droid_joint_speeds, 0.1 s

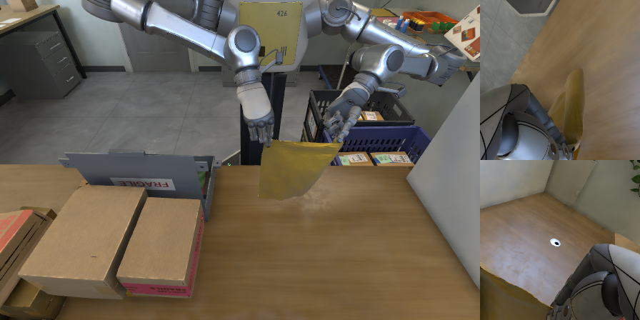R joints 100 53 -99 126 53 -57 105, 603 -22 278, -3 17 -99, 99 15 0, 0, tips 17 43 136, 18 57 136, 7 49 68, -11 47 60. L joints 39 67 -38 140 61 -58 -102, 586 166 276, 89 -36 -27, 43 47 77, 0, tips 18 -46 135, 18 -57 136, 7 -48 68, -11 -46 60. Torso joints 699. Base. Camera 1099 -71 682, -72 -3 -69, -3 100 -1

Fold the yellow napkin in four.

[-0.02, 0.03, 0.00, 0.04, -0.07, -0.04, 0.05, 1.00, 0.000, 0.000, 0.000, 0.000, 0.000, 0.000, 0.000, 0.000, 0.000, 0.000, 0.000, 0.000, -0.43, -0.03, 0.05, 0.03, -0.55, 0.50, -0.35, 1.00, 0.000, 0.000, 0.000, 0.000, 0.000, 0.000, 0.000, 0.000, 0.000, 0.000, 0.000, 0.000, 0.000, 0.000, 0.000, 0.00]
